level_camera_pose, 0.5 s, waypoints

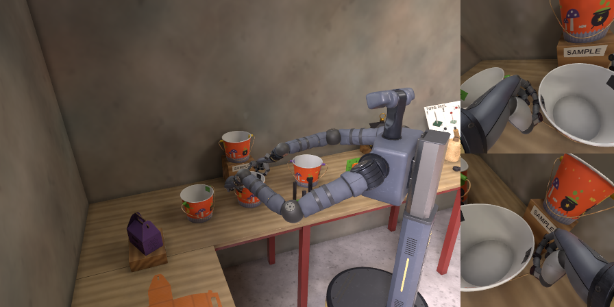R 106 942 1660, -19 98 -5, -69 -10 72, 1, tips 18 35 105, 19 56 108, 7 45 63, -10 43 55, -22 42 51. L -31 944 1520, 16 92 36, 79 10 -61, 0, tips 14 -36 105, 19 -56 108, 6 -45 63, -10 -43 56, -22 -42 51. Base. Camera 1063, -3 43 90, 100 7 0
R526736665481598495431490572001t500500500i500500500m500500500r500500500l500500500 L492736630516592536579510439000t500500500i500500500m500500500r500500500l500500500 B500500500

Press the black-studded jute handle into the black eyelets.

R530731668481598495431490572000t501507496i500491495 L493736630516592537580510441000t504483490i504519487m500500501
